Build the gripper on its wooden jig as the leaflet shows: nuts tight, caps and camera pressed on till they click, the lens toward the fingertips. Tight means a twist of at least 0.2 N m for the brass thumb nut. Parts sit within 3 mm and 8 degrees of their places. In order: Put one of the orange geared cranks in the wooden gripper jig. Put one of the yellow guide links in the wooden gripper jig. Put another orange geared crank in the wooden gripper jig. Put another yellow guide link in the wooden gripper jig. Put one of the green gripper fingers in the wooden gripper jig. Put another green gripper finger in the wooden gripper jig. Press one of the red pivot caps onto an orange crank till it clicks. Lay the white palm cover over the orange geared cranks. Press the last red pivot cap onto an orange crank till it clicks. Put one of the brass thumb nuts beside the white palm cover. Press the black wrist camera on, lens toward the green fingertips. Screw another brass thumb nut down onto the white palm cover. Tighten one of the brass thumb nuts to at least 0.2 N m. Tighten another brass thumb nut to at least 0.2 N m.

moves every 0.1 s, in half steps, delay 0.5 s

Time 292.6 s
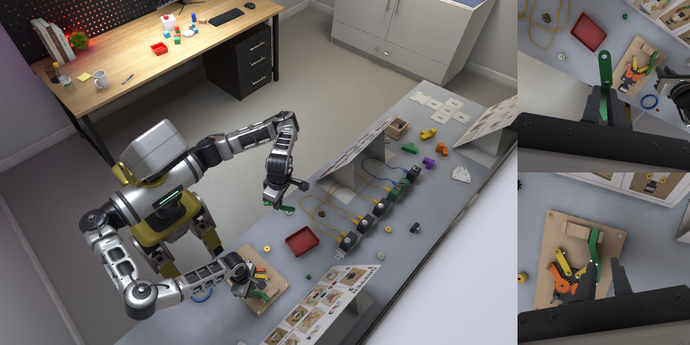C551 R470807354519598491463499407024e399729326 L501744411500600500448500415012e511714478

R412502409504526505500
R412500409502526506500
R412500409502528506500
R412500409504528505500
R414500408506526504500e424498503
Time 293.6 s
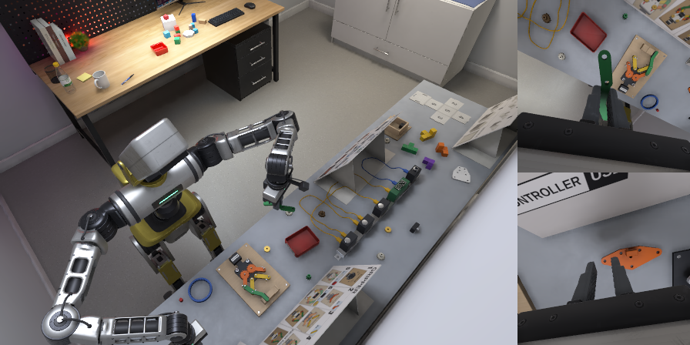C551 R425807307507599492424500435024e351727314 L501744411500600500448500415012e511713478

R413502411503526503500
R415500410503526503500
R416500414505526502500
R429504426505524502500
R447514443503518501500
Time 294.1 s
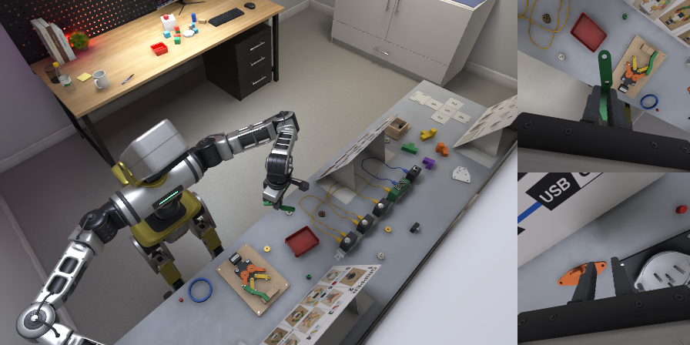C551 R399807281503600496409501458024e338729316 L501744411500600500448500415012e511714478

R466524461501510502500
R481536479
R493538494498502501500
R499530498
R500518500
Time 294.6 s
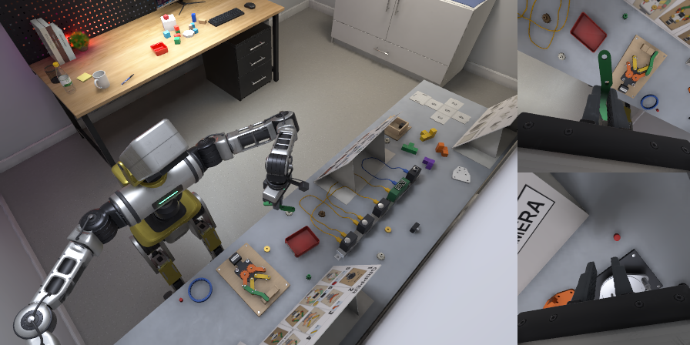C551 R379808260501600500402501479024e338732316 L501744411500600500448500415012e511714478

R500508500500500500500
hold
hold
R500504500
R500512500
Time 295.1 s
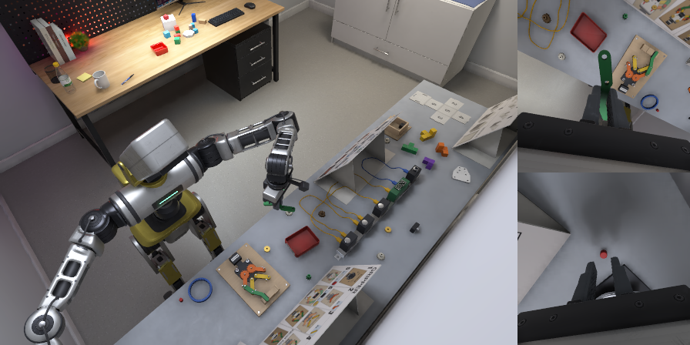C551 R377816257500600499402500481024e342736316 L501744411500600500448500415012e511714478

R501524502
R501534502
R501538502
R501536502
R501526502
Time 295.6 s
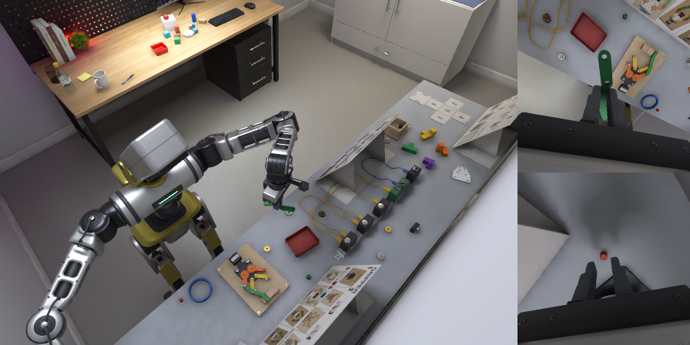C551 R376817257500600500402500481024e342737316 L501744411500600500448500415012e511714478

R500516500
R500508500
hold
hold
R500500500500500500476
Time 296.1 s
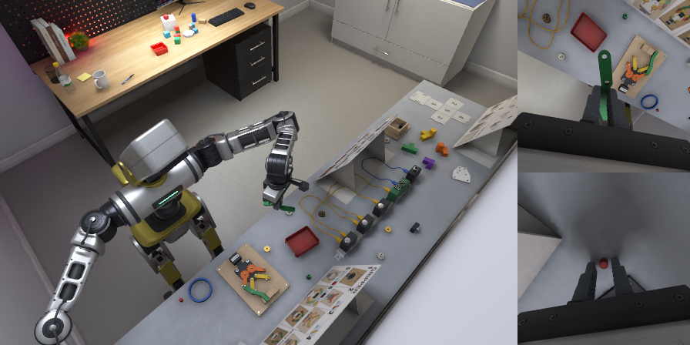C551 R377826258500600500402500481024e345741316 L501744411500600500448500415012e511714478

hold
hold
hold
hold
hold
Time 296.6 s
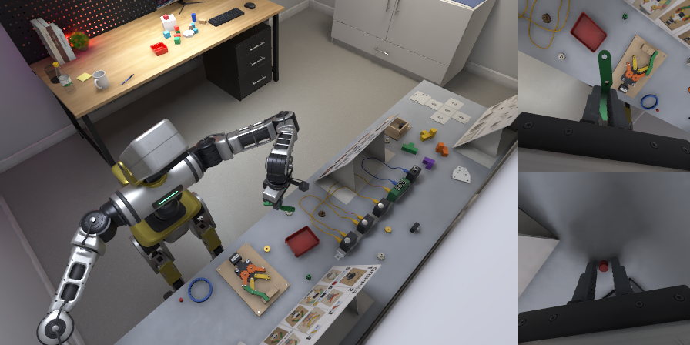C551 R377827258500600500402500481013e345742316 L501744411500600500448500415012e511714478

R500488500 L499506496500510500500
R500474500e494482496 L497512493500522500500
R500452500e485466499 L497522486500542500500
R501432502 L495532481500560500500
R504418509 L493542477500576500500
R510414520 L494548472500586500500
R517416539 L493550471500592500500
R524420557 L491550471500592500500e505516474
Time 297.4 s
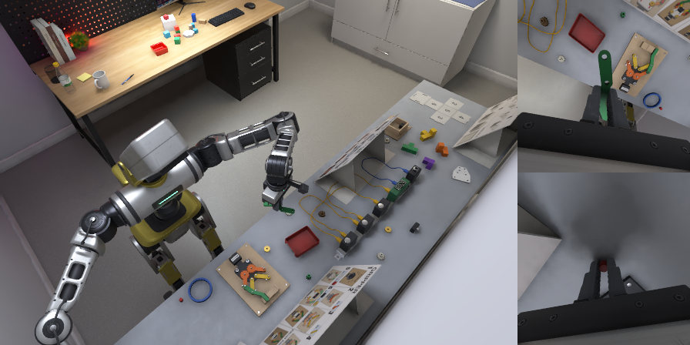C551 R377823258500600500402500481012e343738315 L500746410500600500438500421012e511715477

R531420572 L491550471500592500500e505514479
R537420582 L493550471500592500500e505516479
R539418586503500501500 L493550471500590500500
R538418588 L493548471498590501500
R538418588 L494548472498592501500
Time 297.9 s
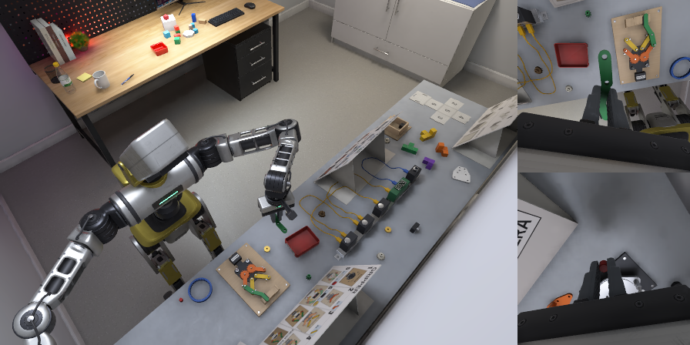C551 R380799266500600499402500481012e333727318 L498760402500600501400500494012e513720471

R539416588 L494548472499592498500
R539416588 L493550471499592498500e501518474
R539418588 L493550471500592500500e499518470
R539418588 L491550471500592500500e500520472
R539420588 L491550471498590501500e498520473
